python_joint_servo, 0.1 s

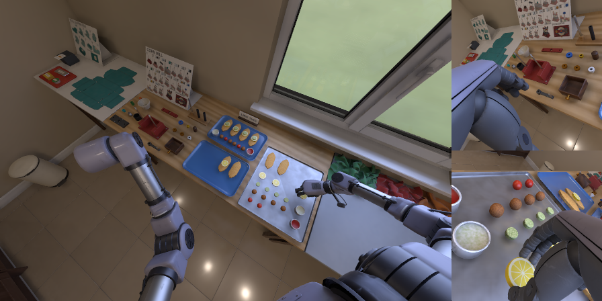R joints -39 62 90 113 -40 -93, 206 -502 58, 0 -1 -100, 56 83 -1, 39, tips 15 18 124, 23 71 125, 5 71 125, -12 41 61, -27 38 55. L joints 37 -18 97 -18 -96 -2, 608 165 390, 0 0 -100, -100 0 0, 96, tips 15 12 123, 26 -105 124, 5 -106 125, -16 -106 122, -40 -102 103. Torso joints 758. Base. Camera 219 -28 913, 44 -20 -88, -42 -91 0
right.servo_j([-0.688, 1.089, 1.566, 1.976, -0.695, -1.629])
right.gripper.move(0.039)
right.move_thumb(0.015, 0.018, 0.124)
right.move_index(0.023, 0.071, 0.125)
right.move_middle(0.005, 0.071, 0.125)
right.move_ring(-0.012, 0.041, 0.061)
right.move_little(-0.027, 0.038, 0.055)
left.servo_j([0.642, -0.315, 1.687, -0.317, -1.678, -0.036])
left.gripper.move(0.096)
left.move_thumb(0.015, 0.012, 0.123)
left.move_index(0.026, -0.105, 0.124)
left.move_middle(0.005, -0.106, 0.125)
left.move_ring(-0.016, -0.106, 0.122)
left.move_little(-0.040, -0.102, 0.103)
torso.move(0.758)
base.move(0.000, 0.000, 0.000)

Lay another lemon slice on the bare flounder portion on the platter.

right.servo_j([-0.617, 1.027, 1.682, 1.730, -0.717, -1.380])
right.gripper.move(0.024)
right.move_thumb(0.015, 0.022, 0.124)
right.move_index(0.023, 0.070, 0.125)
right.move_middle(0.005, 0.069, 0.124)
right.move_ring(-0.011, 0.041, 0.061)
right.move_little(-0.027, 0.039, 0.056)
